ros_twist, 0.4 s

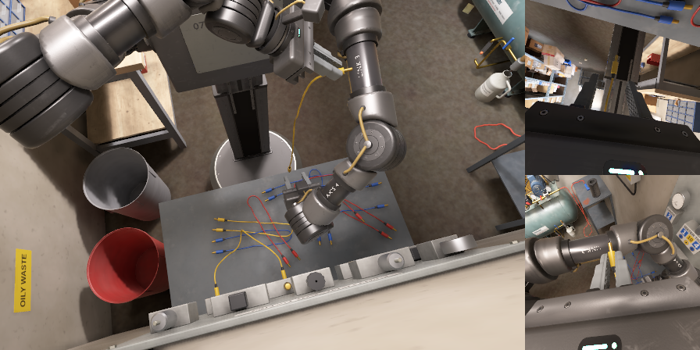R 319 154 618, 20 76 -62, 97 -26 0, 10. L 361 99 162, -81 0 -59, 0 -100 0, 45. Base. Camera 649 -33 1078, -33 4 -94, 22 97 -4

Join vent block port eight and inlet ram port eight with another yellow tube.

right_twist: {linear: {x: 0.000, y: 0.000, z: 0.000}, angular: {x: 0.00, y: 0.00, z: 0.00}}
right_gripper: {position: 0.000}
left_twist: {linear: {x: -0.076, y: -0.009, z: -0.064}, angular: {x: 0.00, y: 0.00, z: 0.00}}
left_gripper: {position: 0.045}
cmd_vel: {linear: {x: 0.000, y: 0.000}, angular: {z: 0.000}}
